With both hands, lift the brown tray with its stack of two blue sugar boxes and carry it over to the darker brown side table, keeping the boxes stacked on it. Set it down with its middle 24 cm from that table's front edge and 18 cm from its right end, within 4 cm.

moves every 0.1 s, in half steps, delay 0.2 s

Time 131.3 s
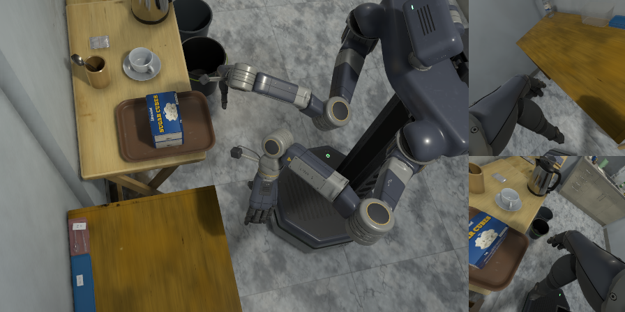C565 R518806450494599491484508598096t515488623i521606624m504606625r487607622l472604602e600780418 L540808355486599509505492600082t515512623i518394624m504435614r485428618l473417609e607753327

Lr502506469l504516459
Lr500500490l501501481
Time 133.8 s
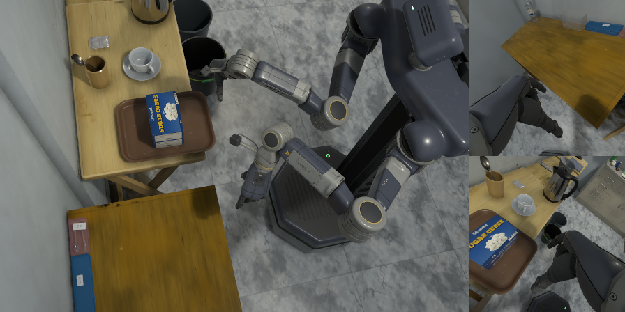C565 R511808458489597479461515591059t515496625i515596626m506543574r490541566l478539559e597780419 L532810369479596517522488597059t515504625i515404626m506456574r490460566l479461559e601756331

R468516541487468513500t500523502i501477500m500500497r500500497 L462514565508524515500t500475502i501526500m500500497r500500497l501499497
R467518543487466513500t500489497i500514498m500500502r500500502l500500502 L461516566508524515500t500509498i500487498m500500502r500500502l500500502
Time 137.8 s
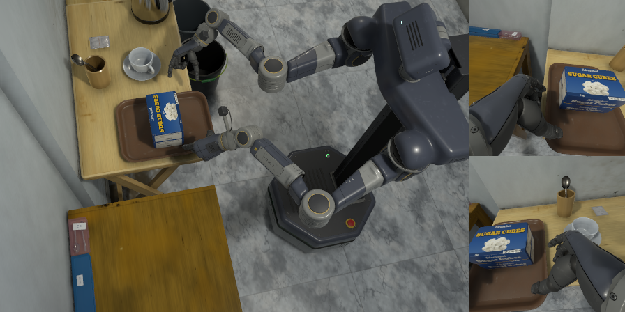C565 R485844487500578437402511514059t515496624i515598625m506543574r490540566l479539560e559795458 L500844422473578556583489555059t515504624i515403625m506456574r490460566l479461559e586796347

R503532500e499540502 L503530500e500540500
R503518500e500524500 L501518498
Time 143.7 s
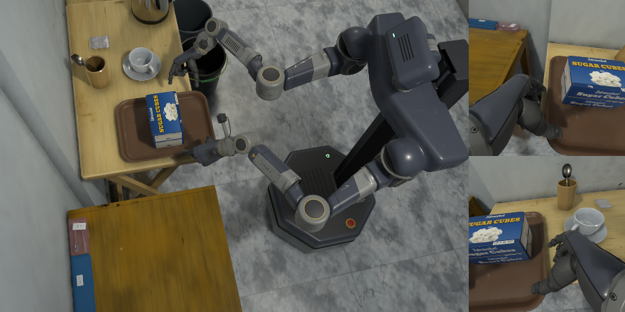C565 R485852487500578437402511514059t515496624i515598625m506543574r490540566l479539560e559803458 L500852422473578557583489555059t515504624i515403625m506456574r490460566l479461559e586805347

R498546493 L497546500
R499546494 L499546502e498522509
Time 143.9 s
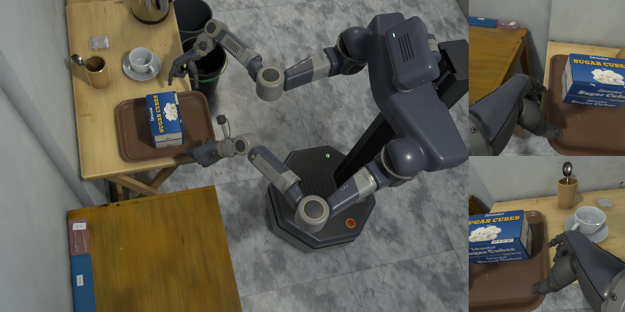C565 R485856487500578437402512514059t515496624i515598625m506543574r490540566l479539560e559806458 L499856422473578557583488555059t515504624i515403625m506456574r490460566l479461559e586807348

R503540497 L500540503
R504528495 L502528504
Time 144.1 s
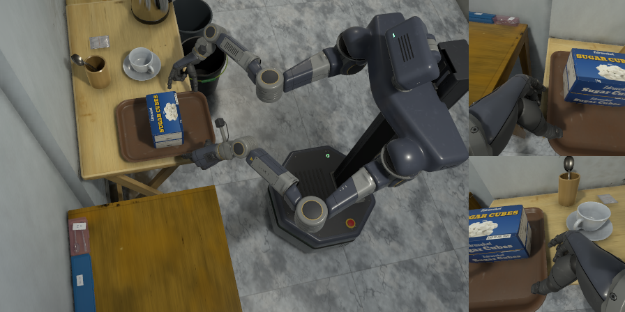C565 R484861486500578437402512514059t515496624i515598625m506543574r490540566l479539560e559809459 L499861422474578557583488555059t515504624i515403625m506456574r490460566l479461559e586810349

R504518493 L502518507
R506510487 L501510508
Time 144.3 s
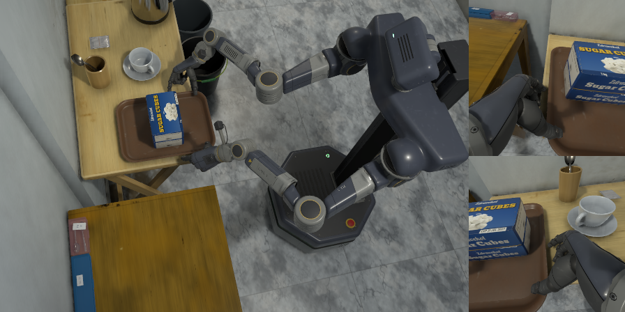C565 R484865486500578437402512514059t515496624i515598625m506543574r490540566l479539560e559811459 L499865422474578557583488555059t515504624i515403625m506456574r490460566l479461559e586812349

R507504482e503496490 L499506514
R507502479499500502500 L499502520500500503500
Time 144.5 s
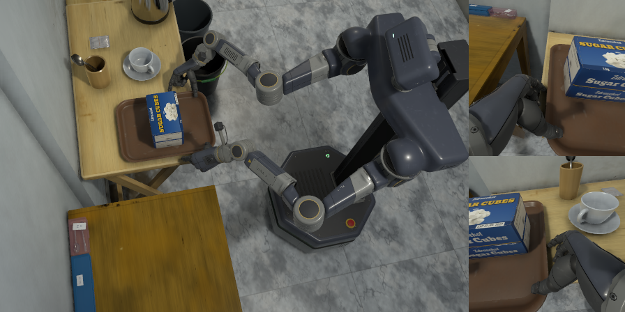C565 R484867485500578437402511514059t515496624i515598625m506543574r490540566l479539560e560811458 L499867423473578557583488555059t516504624i515403625m506456574r490460566l479461559e586813350

R506504477 L498502524
R509504476499498504500i500498500 L496502523499500504500i499501500
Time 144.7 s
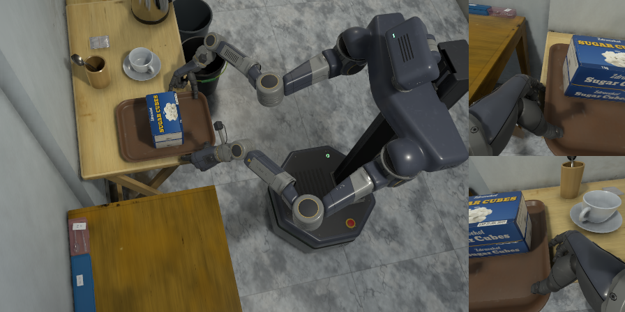C565 R485867483500578437402511514059t515497624i515598625m506543574r490540566l479539560e561810456 L498867425473578557583489555060t516504624i516402625m506456574r490460566l479461559e585813352

R509506471498498506500 L498504524499502507500
R507508472498496506500i503494502 L500504526499504507500i503503501e494506516
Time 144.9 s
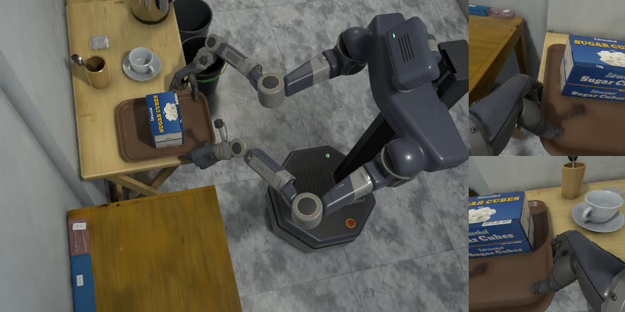C565 R486867481498578437402510516061t515497624i513601624m506543574r490540566l479539560e561811454 L498867426471578556582490556060t515504624i513401625m506456574r490460566l479461559e584814353

R506508474498494506500i505492503 L500504526501506506500i505504502e494500513
Ri506489504 Li506506503
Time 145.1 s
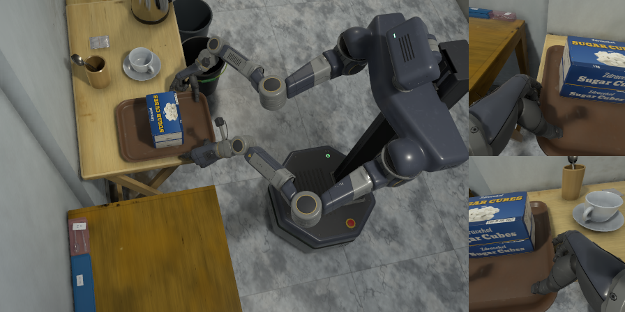C565 R486868480494577437402507517062t515496624i511604623m506543574r490540566l479539560e562811452 L497867427468577555582493557061t515504624i511400624m506456574r490460566l479461559e584815354

Ri507486505
Ri508484505 Li508510504
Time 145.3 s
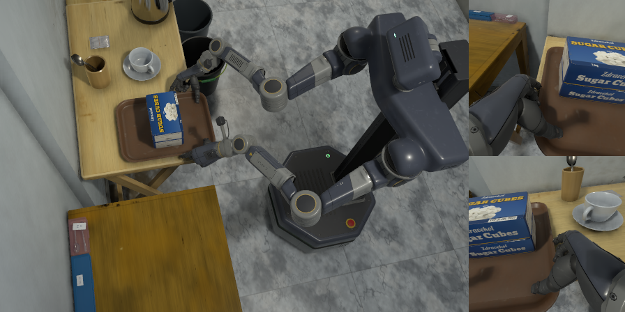C565 R486868480492577437402504518063t515497624i510606622m506543574r490540566l479539560e563811452 L497868427466577554581495558062t515504624i511398623m506456574r490460566l479461559e584814354

Ri509483505 Li508511504
Ri509481505 Li509512504
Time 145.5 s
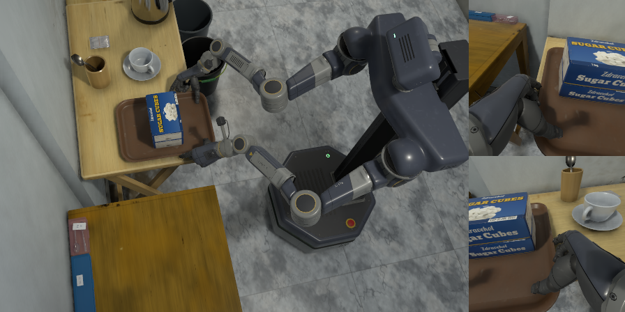C565 R486868480491577437402504519062t515497624i512604623m506543574r490540566l479539560e563811452 L497868427465577554581495558062t515504624i511398624m506456574r490460566l479461559e584814354

Ri509480505 Li510513504
Ri508479505 Li510513504
R505504473497488503500i508478504 L502502525501510506500i510514503
R506506474497488510500i508478504 L504504527500510510500i510514503
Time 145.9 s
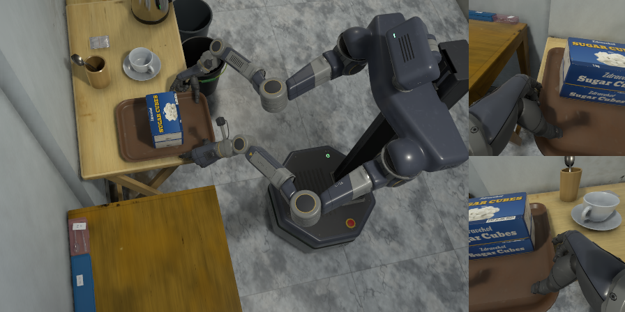C565 R486868481491577437402504519062t515497624i513603623m506543574r490540566l479539560e563811452 L497868427465577554581495559061t515504624i512399624m506456574r490460566l479461559e584814354

R507502472495488512500i508478504 L505498528500512510500i510513503
R507498472497488510500i508479504 L507492529500512510500
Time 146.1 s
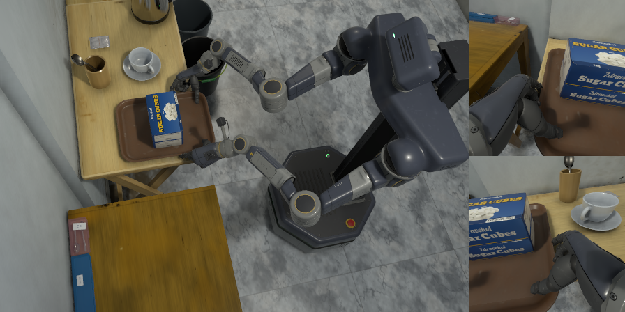C565 R486868481490576436402502519062t517496624i513601624m506543574r490540566l479539560e563812452 L496868427463576553580498559060t516504624i513402625m506456574r490460566l479461559e584815354

R509484471497488510500t495502500i509478504 L507478529498512512500t496498500i510512503
R509466471498488512500t494503500 L507462529497512510500t495498500
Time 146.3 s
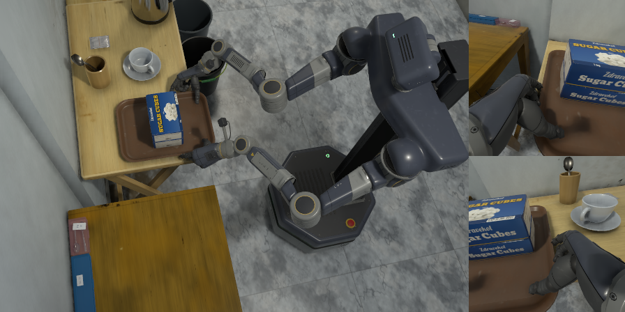C565 R486868481487575435402499519062t519494624i513600624m506543574r490540566l479539560e563812452 L497868427461575553580500559061t519505624i513402625m506456574r490460566l479461559e585817354

R507442470498488512500t493503500i509479503e504474485 L507438529497512510500t495497500e493470502
R506420468e503464487 L507416529t495497500i512514503e490456502
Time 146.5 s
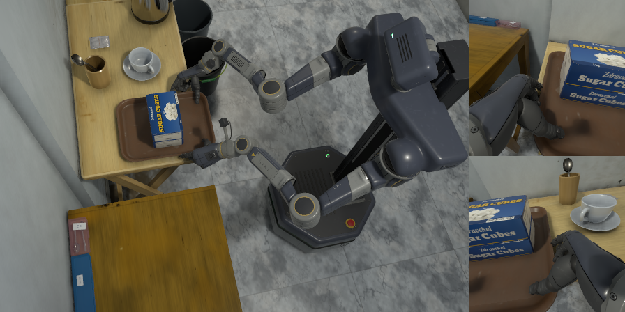C565 R486868481487575435402499519061t518495624i513597625m506543574r490540566l479539560e563812452 L497868427460575553580501560062t518506624i512401625m506456574r490460566l479461559e585817353

R506414468t493505501i511483503e504464485 L508410528t494496500e492454501
R504422470i512484503 L507418529t494496501i513514503e493460502
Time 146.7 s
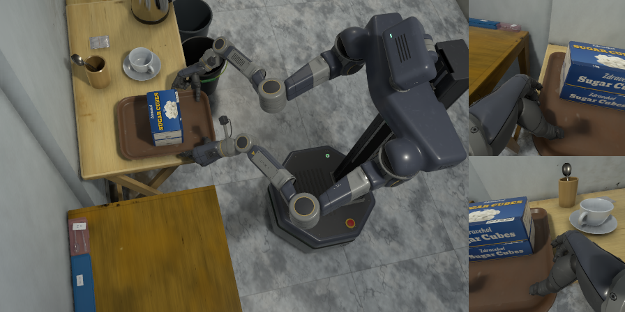C565 R486861481486574435402499520060t518494624i511594625m506543574r490540566l479539560e563807450 L496861427460575553580501560062t517506624i512401625m506456574r490460566l479461559e584812352

R501438470t492506501 L506436531t494495501i513514503
R501454470i513484502 L506452531t493495501i513515504
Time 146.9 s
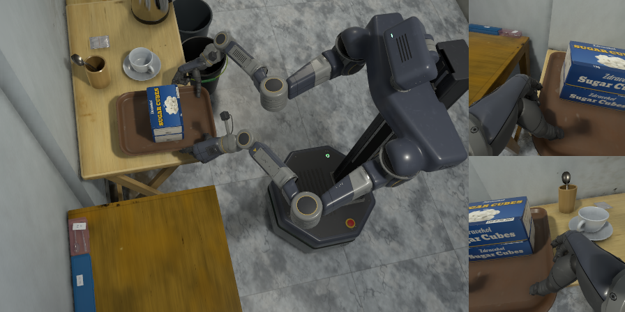C565 R487854481486574435402499520060t517494624i512595626m506543574r490540566l479539560e563804450 L497854427459575553580501560062t517505624i512401625m506456574r490460566l479461559e584808351

R504470470t496504501i508493502 L507466529i513516503
R504476470t498508501i504494502m500500498r500500499l500500499 L507474529497514510500i514517503
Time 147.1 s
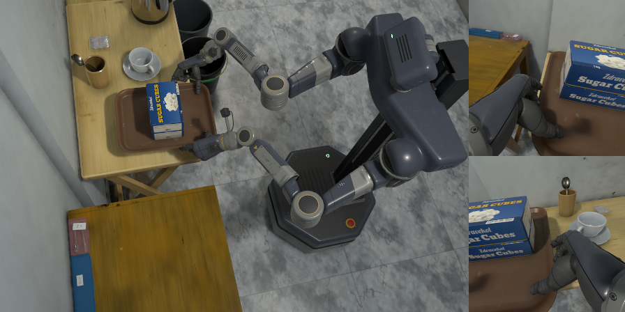C565 R486851481486574434402499520059t516495625i512595626m506543574r490540566l479539560e563803450 L497851427459575553580501560061t517505624i513401624m506456574r490460566l479461559e584807351

Rt499512501i504490502m500500497r500500497l501500497 Lt497497500i508510503
Rt499514501i504485502m500500497 Lt498492501i503510503m500500498r500500499l500500499
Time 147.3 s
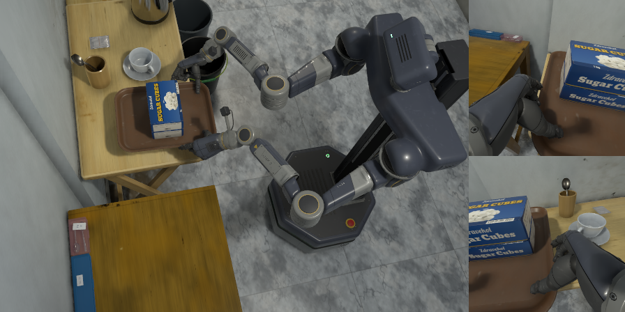C565 R487851481487574434402499519058t516497625i511598625m506543574r490540566l478539559e563802449 L496850427459575553580501560061t516504625i513401624m506456574r490460566l479461559e584806351

Rt499514501i505481503m500500497r500500497l501501497 Lt499490501i503512503m500500497r500500497l501500497
Rt497509500i504484502m500500497r500500497 Li505514503m500500497
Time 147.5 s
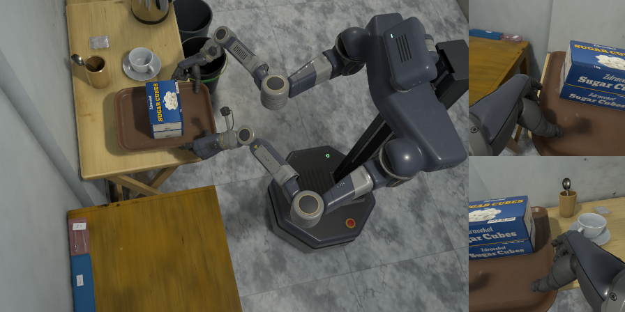C565 R487850481487574434402499519053t518503626i511598625m506543572r490540563l479539557e563802449 L497850427460574553580501560061t516503625i510398624m506456574r490460565l479461559e584807351

Rt496502500i504489502m500500497l500500498 Li505516504m500500497r500500497l501499497
Rt496497500i504493502m500500497r500500497l500500498 Li504514503m500500497r500500497
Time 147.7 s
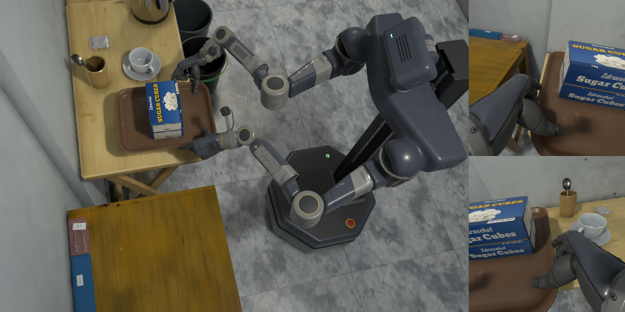C565 R486850481487574434402499519048t520507626i511596625m506544570r490540562l479540556e563802449 L497850427460574553580501559057t518499625i510398624m506456571r491460563l479461557e584807351

Rt496495499i504495501m500500497l500500498 Lt497497500i505512503m500500497l500500498
Rt495494499i504496501m500501498r500501498l500501499 Lt497499500i505511503m500500497r500500497l500500498
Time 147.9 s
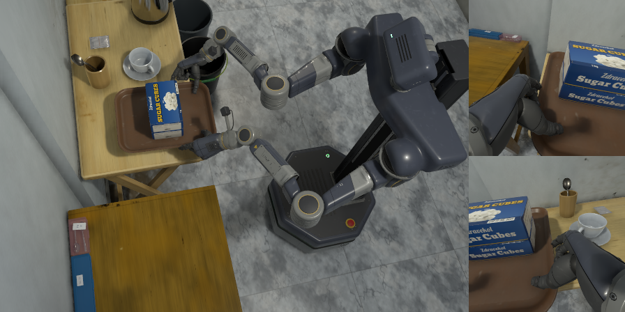C565 R486850481487574434402499519048t520507626i511596625m506544568r490540561l479540555e563802449 L497850427460574553580501559057t518499625i510398624m506456570r491460562l479460556e584807351

R501482470t495493499i504496502m500501500r500501500 L506480524t497501500i505508503r499499498l500499498
R501482464t495493499i504496502m500500502r500501502l500500502 L506478515t496502500r499498500l500499500
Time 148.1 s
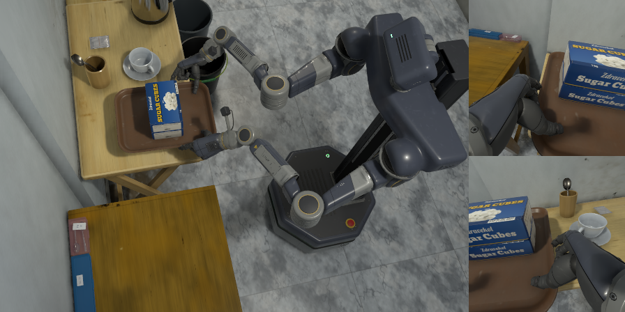C565 R486850481487574434402499519050t520506626i511599624m506544566r490541559l479540553e563802449 L497850427460574553581501559057t519499625i510398624m506456567r491460560l479460554e584807351

R503480453t495493499m500499503r500500503 L507478504495512509500i505507502m500500502r500499502l500500502
R503480437i505494502m500499504r500500503l500499503 L507478488i505509503m500500503
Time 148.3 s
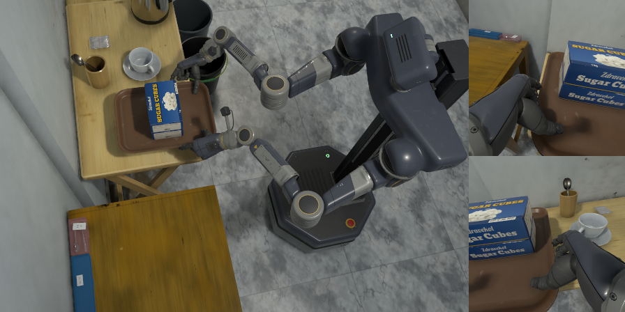C565 R486851480487574434402499519054t520504626i510601624m506544567r490541560l479541554e563802449 L497850427460574553581501559057t520499626i510397623m506456567r490459559l479459553e584807351

R502478419502488510500 L507478470496512507500t496497500i505512503m500500501r500500501e515492473
R502480400t495496499i505495502m500500502r500500502 L505480450t495498500m500500499r500500499l500500499e523484459
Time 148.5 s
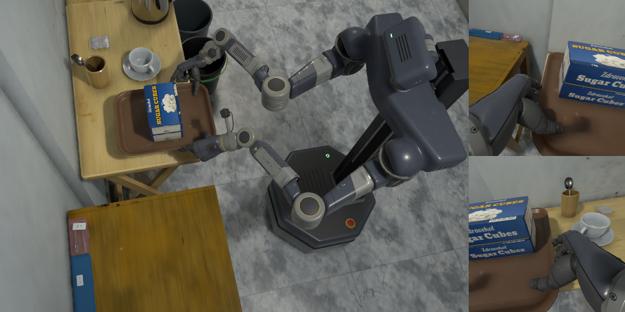C565 R486850478487574434402500519055t520502625i510601624m506543569r490541561l478540555e564802448 L497850424460575553581501559057t520499626i510398623m506456568r490459560l479459555e585807350

R502480385m500500502l501500501e542494446 L505480434m500500498r499499498l500500498e531488453
R504480373e547496443 L506480424495510509500t495499500i505510503m500500498e539494449
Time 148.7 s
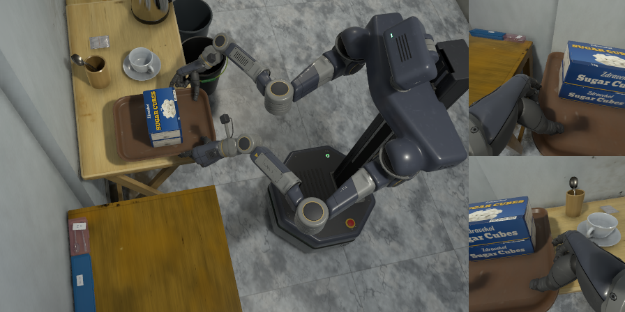C565 R486850471488574434402500519056t521502625i510601624m506543571r490541563l478540557e566802444 L497850418461575554581500559056t520498626i510398623m506456568r490459561l479460555e587806346

R503478368r500499501l500500501e552496447 L506478417t495500500i505509503m500500499e542490449
R504482366501488511500t495497500e551500451 L505480416t495501500i505508503m500500501r500500501l501500501e546490450
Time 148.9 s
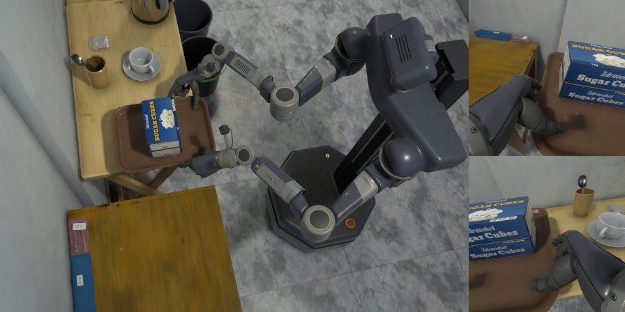C565 R485850458488574434402500518057t521501625i510602624m506543572r491541564l479540557e573801436 L496850405461575554580499560056t521499626i510398623m506456567r490458559l478460554e593805337

R503480368m500500501e551500457 L505478416t494502499m500500502r500501502e544484456
R503478368500488513500e549502463 L504478417t494500500i505510503l501500502e542484462
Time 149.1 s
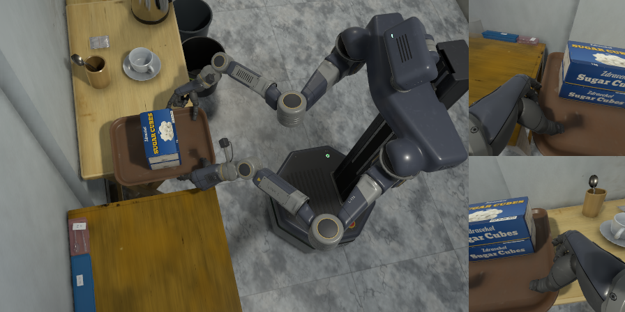C565 R485850446489575435402500518057t521500625i510602624m506543572r491540564l478540558e578800431 L497850393461575554580499560057t521499626i510397623m506456567r490458559l478460554e599804331

R504480366e542502468 L502480416494510511500t494497500i505514504m500500499r500500499l501500500e540484468
R504480366t494500500i504492502m500500499 L502478416t494498500i505513503l500500499e536480472
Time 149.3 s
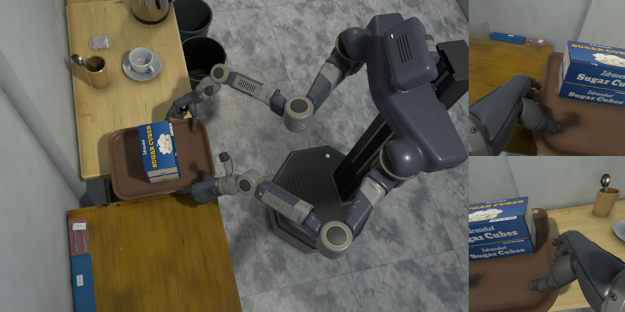C565 R485850435489575434401500517057t521500625i510601624m506543573r491540564l478540558e583800427 L497851382461575554580499560057t521499626i510397623m506456568r490459561l479460555e604803326

R504478366500488510500t494502500i504491503m500500498r499501498l501500499 L501476418m500500498r500499498e532484477
R506476367i504491502m500500497l501500498 L501476418494510511500l500499499e528492482
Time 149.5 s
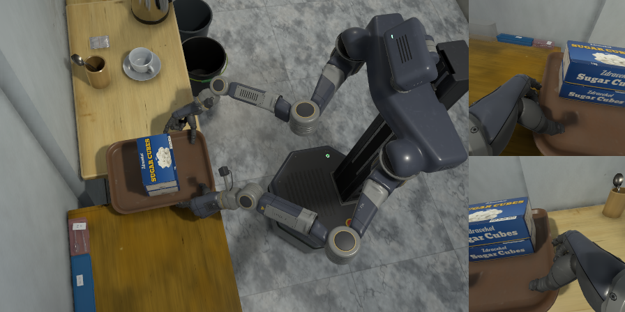C565 R485850426489575434401500517058t521500625i510601624m506543573r491540564l478540558e585800425 L497851373461575554580499560057t521499626i510398624m506456567r490459560l479460555e606802324

R506478367m500500497r500500497 L498476418t494500500i504509503e526504485
R506480367t495503500m500500497r500501497l500500498 L498478418t494501500i505508503m500500501e523522488
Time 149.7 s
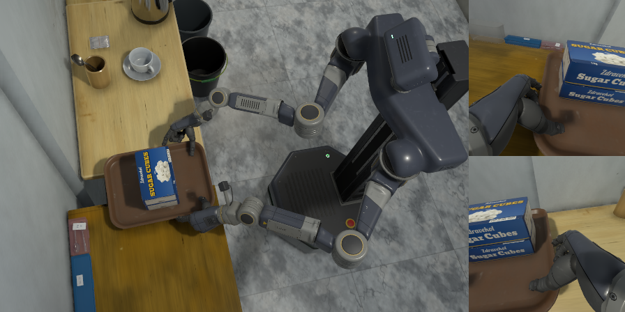C565 R484850411490575434401501516057t520500625i510601624m506543571r490541563l479540557e590799422 L497851358461575554580499560056t522499625i510399624m506456566r490458559l478459554e612800320

R509480367t495502500i505493502l500501498 L498478418494508511500t494502499i505507502m500500502r500501501l501501501e516540493
R509478367500490513500t495501500i505494502r500501499 L498478418m500500503r500501502l501501502e513546497
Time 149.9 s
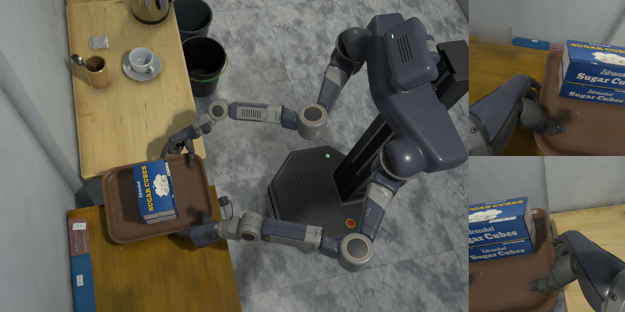C565 R484850399490575434401501516057t520499625i511599624m506543569r490541561l479540556e592800421 L497851346461575554580499560056t522498626i510398623m507456566r490458559l478459553e615801318

R511482371t495500500i505495502m500500501r500500501l500500501 L500482422t494501500i505509503e503544503
R510488384i504495502 L498490433t494502500i504508503e498544509
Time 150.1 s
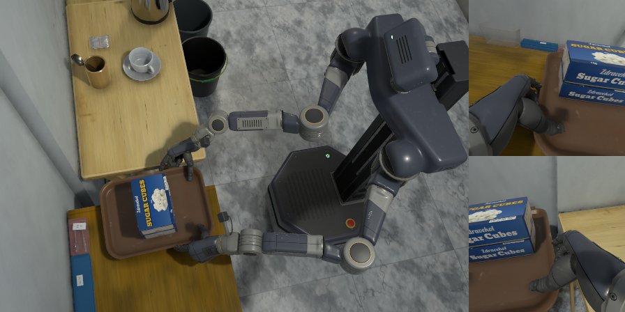C565 R483850387490575434401500515057t520499625i511600624m506543568r490541560l479540555e592800421 L497851334461575554580498561056t521498625i510398623m506456568r490459560l479460554e618806318

R509490398t494499500i504495502m500500502r500499502 L497492448t494503500i505508503r500500501l500500501e487540513
R509494417i505496502m500500502r500499502l501499501 L494496466m500500501e484532516
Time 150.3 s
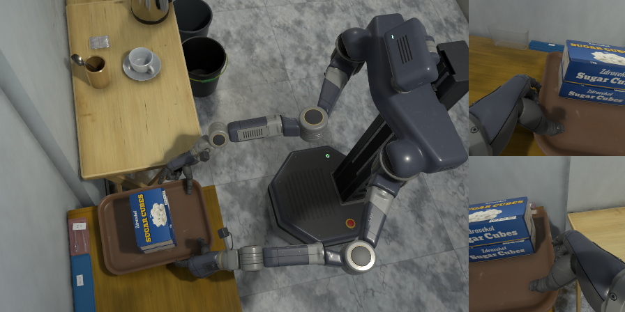C565 R483851377490575434401500515057t520499625i511600624m506543569r490541561l478540556e591802422 L497852324460574554579499561057t521498626i510397623m506456569r490459561l479460555e618810318

R511498434498490512500m500500502l501499502 L496500483r500500501e484528516
R512502451t495500499i504493502 L497502497t494500500i505510503e486524514
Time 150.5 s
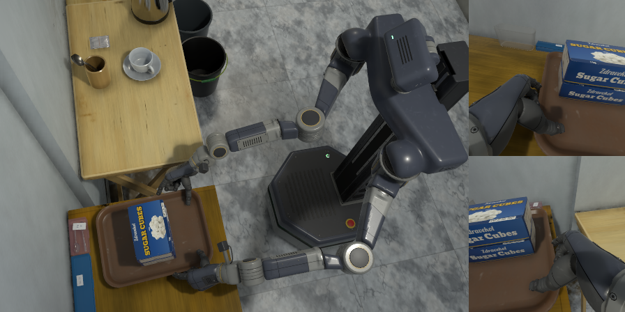C565 R482853369490575434401500515058t520499625i510601624m506543570r490540562l478540556e589805423 L497854317460574554579498561057t521499626i510397623m506456569r490459562l479460556e617812319

R513500462t495504500i504489503m500500499r500501499l500501499 L497500510t494498500i505512503m500500499r500500499l500500499
R515500473t496505500i505487503m500500497r500500497l500500498 L496498520t495496500i505513503m500500497r500500498l500500498
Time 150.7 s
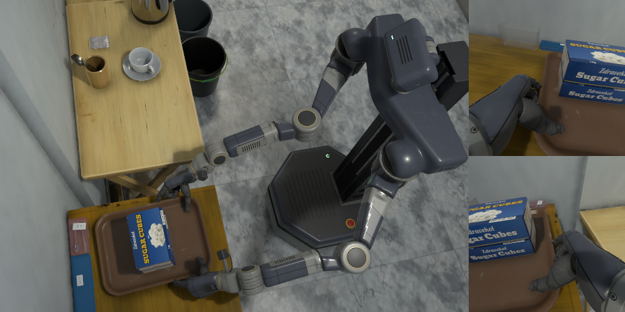C565 R482855366491575434401500514058t520500625i510601624m506543571r490540563l479539557e588806424 L497856314460574554579498561058t522499626i510397623m506456570r490459562l479460556e617814319

R513496477t497503500i505489503r500500497l500500498 L495498525t496497500r500500497
R514494480501492508500t497500500i504491503m500500497r500501498l500501498 L495498527t497499500i505510503m500500497r500499498l501499498
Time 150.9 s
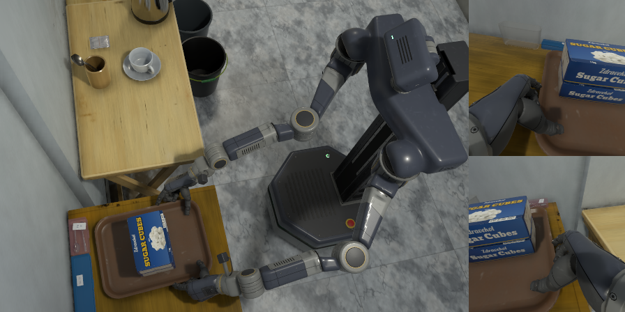C565 R482858365490574434401499514056t518501625i510601624m506543570r490541562l479540556e587809425 L497858312460574553580500561056t519499626i511399624m506456569r490459561l478460555e616816320

R515494479t497499500i505493502m500501499 L495500527496508505500t496500500i504507503m500500499l501500499
R515496479t497498500i505493502m500501500r500500501 L495502527t495502499m500500501r500500501l501500501
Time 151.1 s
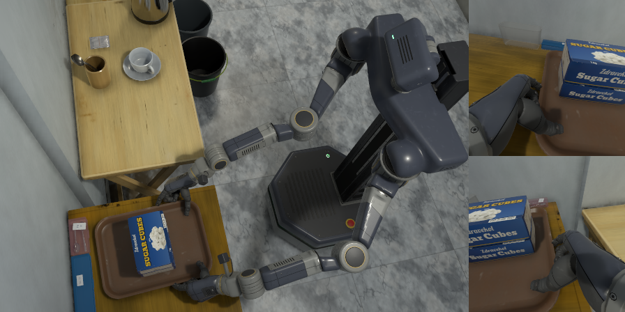C565 R482858365490574434401499514056t518501625i511601624m506543568r490541560l478540555e586810426 L497858312459574553580501560056t519499626i511400624m506456567r490458559l478460554e616817320

R512498479501492506500i504493502m500500502l501499501 Li504507502m500500502r500501502
Ri504494502m500500503r500499502l501499502 Lt496500500i505510503m500500502l500500502
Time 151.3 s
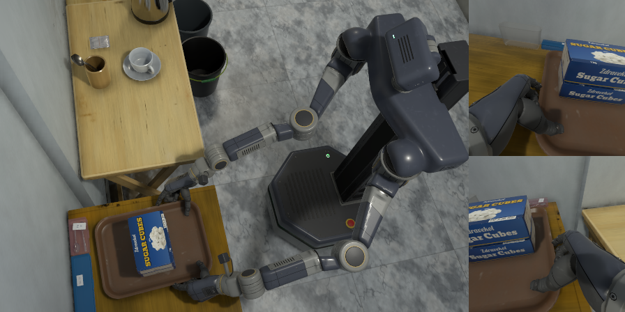C565 R482858365490574434401499514057t520501625i511602623m506544568r490541560l478541554e586810426 L497858312459574553580501561057t520499625i510397624m506456567r490458559l479460554e615817321

R514496480t495498499r500500502 Lt495501500i504509503
Rm500500502r500500502l500500502 L494502526t495502500i504508503m500500501
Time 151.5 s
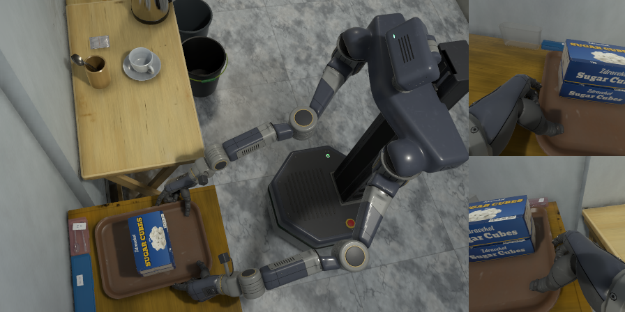C565 R482858365490574434401499514058t520499625i511602623m506544569r490541561l479540555e585811426 L497858312459574553580501561057t520499625i511398623m506456568r490459561l479460555e615817321

Rm500500502 Li505507502m500500501r500500501
Rr500500501 Lt495501500i505508503m500500502l500501501
